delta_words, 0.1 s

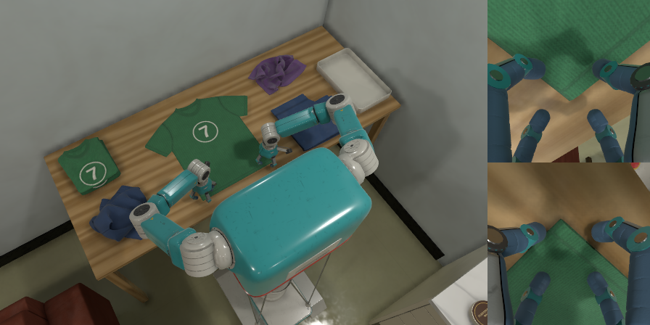R 105 1539 841, 0 100 0, -85 0 -52, 55, tips 0 -34 123, 34 0 123, 0 34 123, -34 0 123. L -173 1541 673, 0 100 -1, 85 0 52, 56, tips 0 35 123, 35 0 123, 0 -35 123, -34 0 123. Base. Camera 2351, 0 88 47, 100 0 0

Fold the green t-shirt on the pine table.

R right 4 down 9 away 2 open 1t500500500i500500500m500500500r500500500 L right 1 down 9 tipaway 0 open 1t500501500i500500500m500500500r500500500 B500500500
